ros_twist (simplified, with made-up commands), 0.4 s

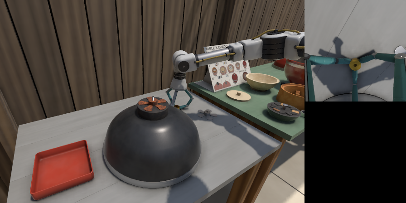R 728 -101 -18, 0 0 -100, -100 9 0, 26, tips 0 -20 167, 19 9 166, -16 8 166. Base. Camera 206 509 487, 67 -56 -49, -64 -77 1

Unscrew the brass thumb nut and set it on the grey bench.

twist: {linear: {x: 0.000, y: 0.000, z: 0.000}, angular: {x: 0.00, y: 0.00, z: 0.00}}
gripper: {position: 0.031}
thumb: {thumb_x: 0.000, thumb_y: -0.013, thumb_z: 0.003}
index: {index_x: 0.014, index_y: 0.010, index_z: 0.003}
middle: {middle_x: -0.014, middle_y: 0.010, middle_z: 0.004}
cmd_vel: {linear: {x: 0.000, y: 0.000}, angular: {z: 0.000}}
